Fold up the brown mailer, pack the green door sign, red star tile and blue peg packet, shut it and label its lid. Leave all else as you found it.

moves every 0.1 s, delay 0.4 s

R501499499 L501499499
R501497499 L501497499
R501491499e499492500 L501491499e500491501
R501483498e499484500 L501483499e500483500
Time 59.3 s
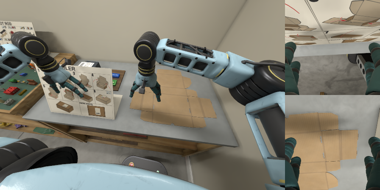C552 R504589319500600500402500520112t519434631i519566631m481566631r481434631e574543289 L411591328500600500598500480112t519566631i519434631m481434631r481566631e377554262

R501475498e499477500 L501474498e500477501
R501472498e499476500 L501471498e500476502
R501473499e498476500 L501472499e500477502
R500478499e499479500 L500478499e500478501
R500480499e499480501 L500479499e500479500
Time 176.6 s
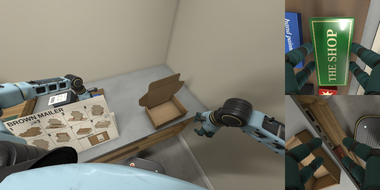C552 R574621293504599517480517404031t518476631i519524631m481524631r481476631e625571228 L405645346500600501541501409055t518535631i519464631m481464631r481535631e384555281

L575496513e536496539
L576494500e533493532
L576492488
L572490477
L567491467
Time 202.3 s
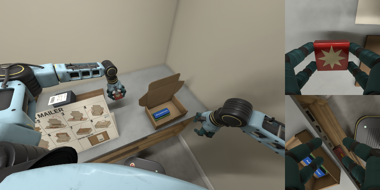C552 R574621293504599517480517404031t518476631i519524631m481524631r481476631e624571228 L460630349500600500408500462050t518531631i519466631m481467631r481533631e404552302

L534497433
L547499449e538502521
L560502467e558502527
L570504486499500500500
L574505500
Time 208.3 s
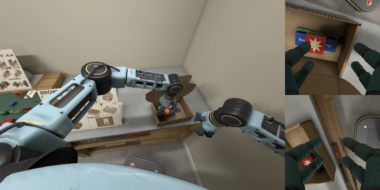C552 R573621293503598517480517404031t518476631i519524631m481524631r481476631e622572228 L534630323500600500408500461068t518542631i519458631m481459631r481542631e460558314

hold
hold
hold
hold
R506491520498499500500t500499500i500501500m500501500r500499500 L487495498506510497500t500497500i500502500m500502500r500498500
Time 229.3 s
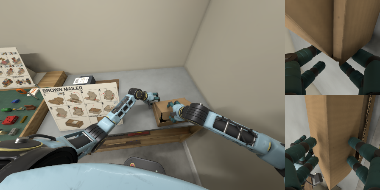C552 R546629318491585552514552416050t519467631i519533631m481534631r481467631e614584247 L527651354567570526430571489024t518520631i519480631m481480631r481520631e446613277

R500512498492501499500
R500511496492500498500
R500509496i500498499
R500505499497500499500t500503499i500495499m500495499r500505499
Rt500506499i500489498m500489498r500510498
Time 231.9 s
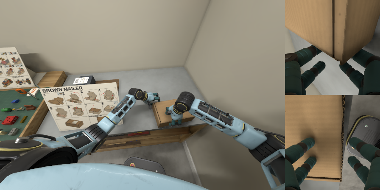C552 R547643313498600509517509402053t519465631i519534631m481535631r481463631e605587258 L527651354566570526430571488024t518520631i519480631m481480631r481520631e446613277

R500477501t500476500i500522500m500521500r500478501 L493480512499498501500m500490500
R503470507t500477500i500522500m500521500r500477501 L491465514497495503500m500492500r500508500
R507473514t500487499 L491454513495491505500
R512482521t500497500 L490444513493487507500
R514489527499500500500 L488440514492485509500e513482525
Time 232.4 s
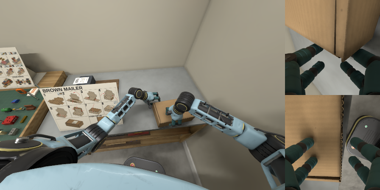C552 R546641313499600509517509402063t519460631i519539631m481539631r481462630e605587258 L526649355566570526430570488033t518525631i519476631m481476631r481524631e446613277

R516493530 L480442517491485509500
R516494531 L471448521492486508500
R516494530499500500500m500501500 L458462524493489506500
R516494530 L448475525495491505500
R516493530 L442487526497494504500
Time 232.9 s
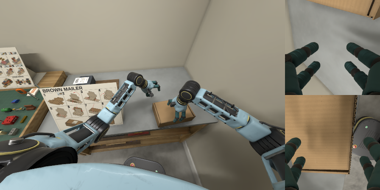C552 R551633321498600508517508402099t519442631i519558631m481557631r481443631e605583261 L521628361555578529427562470044t518530631i519470631m481470631r481530631e448608285

R516494530500501499500 L440493526498496503500
R516494530 L439497526498496503500
R516495528 L439498526498496502500
R511496519 L439498526498496502500
R505497509 L439498526498496502500
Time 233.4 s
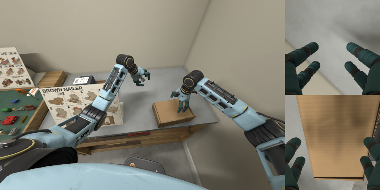C552 R559630335498600506517506402099t519442631i519558631m481558631r481442631e602580267 L501615373544585529428553454044t518530631i519470631m481470631r481530631e445600294

L440498525498496503500
L443498523
L461498516499497502500
L481498507500498501500
hold
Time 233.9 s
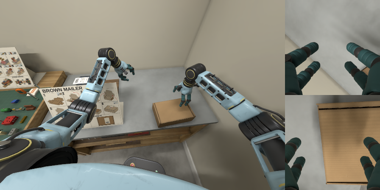C552 R564629344499600506516506402099t519442631i519558631m481558631r481442631e598577272 L474614385540587528429549449044t518530631i519470631m481470631r481530631e435594299

hold
hold
hold
hold
hold
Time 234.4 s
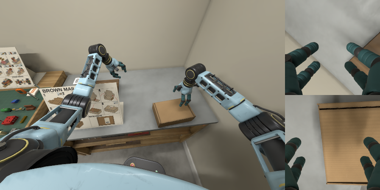C552 R564629344499600506516506402099t519442631i519558631m481558631r481442631e598577272 L461614391537588528430547446044t518530631i519470631m481470631r481530631e430588302

R500500500
hold
hold
R500499499
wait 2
L500499499e497496502
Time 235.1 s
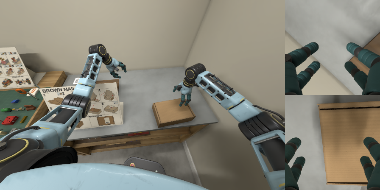C552 R564629345499600506516506402099t519442631i519558631m481558631r481442631e598577272 L461614391537588529430547446044t518530631i519470631m481470631r481530631e430588302

Le485490502
Le475484503
Le471479503
Le472476503
Le475474503
Le478472503
Le482471504
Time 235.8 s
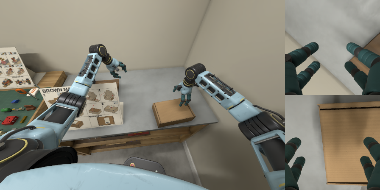C552 R564629345499600506516506402099t519442631i519558631m481558631r481442631e598577272 L461614391537589529430547446044t518530631i519470631m481470631r481530631e425586302

Le485470504
Le489470505
Le492470505
Le495470505
Le497475503
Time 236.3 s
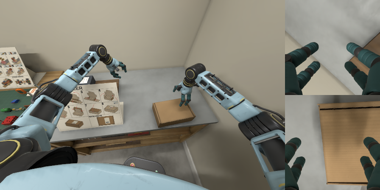C552 R564629345499600506516506402099t519442631i519558631m481558631r481442631e598577272 L461614391536589529430546446044t518530631i519470631m481470631r481530631e414575303

hold
hold
hold
hold
Re500495503
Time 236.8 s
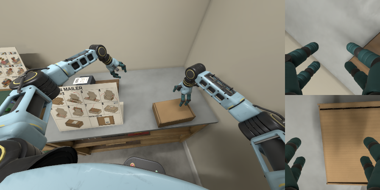C552 R564629345499600506516506402099t519442631i519558631m481558631r481442631e598577272 L461614391537588529430547446044t518530631i519470631m481470631r481530631e409562304

Re504484505
Re507472507
Re507464508
Re505460508
Re501460509
Re498462508
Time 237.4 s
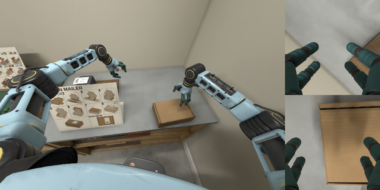C552 R564629345499600506516506402099t519442631i519558631m481558631r481442631e599575273 L461614391537588529430547446044t518530631i519470631m481470631r481530631e409560305

Re494463509
Re489463509
R501499498499500500500e486463509 Le503501502
R500499498e481460510
R501498499500500500500e479460509
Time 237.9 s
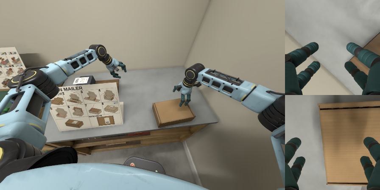C552 R564629345499600506516506402099t519442631i519558631m481558631r481442631e601558275 L461614391537588529430547446044t518530631i519470631m481470631r481530631e409560305

R502498499e485477506
hold
hold
hold
hold
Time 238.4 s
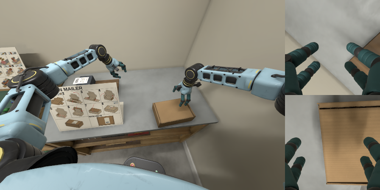C552 R563629345499600506517506402099t519442631i519558631m481558631r481442631e596542279 L461614391537588529430547446044t518530631i519470631m481470631r481530631e409560304

hold
B499502499
B497508494
B493517488
B489526482
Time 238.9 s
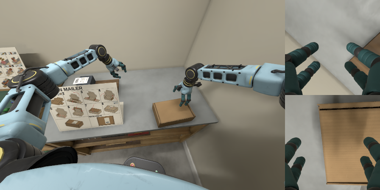C552 R564629345499600506517506402099t519442631i519558631m481558631r481442631e594539279 L461614391537588529430547446044t518530631i519470631m481470631r481530631e409560304

B485534476
B482542470
B480549466
B478554462
B476559459
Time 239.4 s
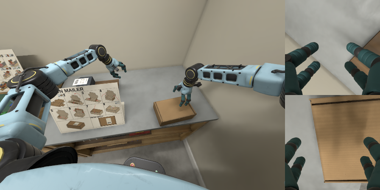C552 R563629344499600505517506402099t519442631i519558631m481558631r481442631e594539280 L460614390537588529430547446044t518530631i519470631m481470631r481530631e409560304

B475562457
B475564455
B474565455
B474564455
B476561457
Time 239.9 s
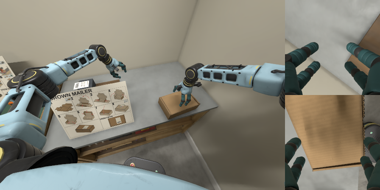C552 R564629345499600505517506402099t519442631i519558631m481558631r481442631e596539282 L461614391537588529430547446044t518530631i519470631m481470631r481530631e411560304

B477558459
B478553463
B480547467
B483541471
B486533476
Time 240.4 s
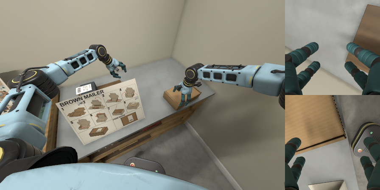C552 R564628345499600506517506402099t519442631i519558631m481558631r481442631e597539282 L461614391537588529430547446044t518530631i519470631m481470631r481530631e412561305

B490525483
B494516489
B497507495
hold
hold
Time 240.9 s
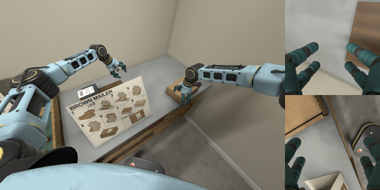C552 R564628345499600506517506402099t519442631i519558631m481558631r481442631e596539281 L462614391537588529430547446044t518530631i519470631m481470631r481530631e411561305

hold
hold
hold
hold
hold
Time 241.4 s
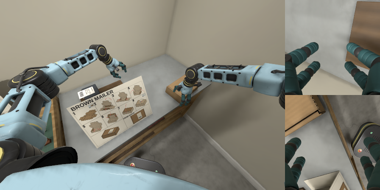C552 R564629345499600505517506402099t519442631i519558631m481558631r481442631e594539279 L461614391537588529430547446044t518530631i519470631m481470631r481530631e409560305

hold
L480500492500501500500
L460500485
L444501480500502500500
L441501479
